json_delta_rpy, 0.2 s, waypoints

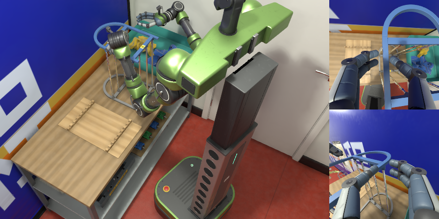R 689 -138 1265, 60 80 -4, 80 -60 -1, 24, tips 0 -21 146, 12 20 147, -12 20 146. L 610 119 1277, 55 3 -83, 17 -98 8, 24, tips 0 21 145, 12 -20 147, -12 -20 146. Base. Camera -480 871 2496, 41 -44 -80, -70 -71 3

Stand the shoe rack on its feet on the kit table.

{"right": {"position": {"x": 1.4, "y": -8.6, "z": -9.5}, "rotation": {"roll": 1.5, "pitch": -1.7, "yaw": 2.0}, "thumb": {"thumb_x": 0.0, "thumb_y": -0.4, "thumb_z": -0.1}, "index": {"index_x": 0.0, "index_y": 0.1, "index_z": 0.0}, "middle": {"middle_x": 0.0, "middle_y": 0.1, "middle_z": -0.1}}, "left": {"position": {"x": 6.8, "y": 18.8, "z": 5.4}, "rotation": {"roll": 0.0, "pitch": -13.3, "yaw": -11.6}, "grip": 0.20, "thumb": {"thumb_x": 0.0, "thumb_y": 0.1, "thumb_z": 0.1}, "index": {"index_x": 0.0, "index_y": 0.2, "index_z": -0.1}, "middle": {"middle_x": 0.0, "middle_y": 0.2, "middle_z": -0.1}}, "base": {"forward": 0.0, "left": -0.2, "turn_left": 0.0}}
